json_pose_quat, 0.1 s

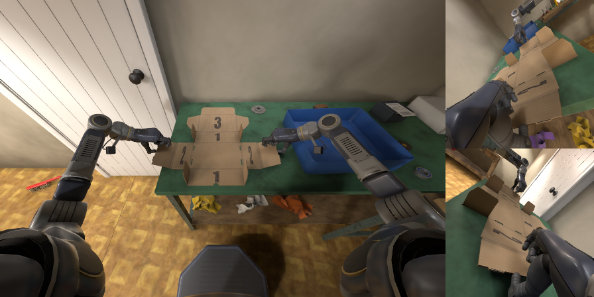R 542 -219 32, 8 26 -96, 26 93 27, 31, tips 15 15 107, 16 78 107, 6 44 74, -10 40 66, -22 39 59. L 541 274 31, 7 -26 -96, -27 92 -27, 30, tips 16 -16 107, 16 -78 108, 6 -44 74, -10 -40 66, -22 -39 60. Base. Head 0 50. Camera 111 0 554, 64 0 -77, 0 -100 0
{"right": {"position": [0.542, -0.219, 0.032], "rotation": [0.021, 0.134, 0.981, 0.135], "gripper": 0.031, "thumb": [0.015, 0.015, 0.107], "index": [0.016, 0.078, 0.107], "middle": [0.006, 0.044, 0.074], "ring": [-0.010, 0.040, 0.066], "little": [-0.022, 0.039, 0.059]}, "left": {"position": [0.541, 0.274, 0.031], "rotation": [0.018, -0.139, 0.981, -0.136], "gripper": 0.030, "thumb": [0.016, -0.016, 0.107], "index": [0.016, -0.078, 0.108], "middle": [0.006, -0.044, 0.074], "ring": [-0.010, -0.040, 0.066], "little": [-0.022, -0.039, 0.060]}, "base": [0.000, 0.000, 0.000], "head": [0.000, 0.871]}

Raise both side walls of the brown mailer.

{"right": {"position": [0.542, -0.216, 0.037], "rotation": [0.024, 0.145, 0.977, 0.153], "gripper": 0.029, "thumb": [0.015, 0.016, 0.107], "little": [-0.022, 0.039, 0.060]}, "left": {"position": [0.541, 0.272, 0.038], "rotation": [0.021, -0.146, 0.977, -0.154], "gripper": 0.029, "middle": [0.006, -0.043, 0.074], "ring": [-0.011, -0.040, 0.066]}}
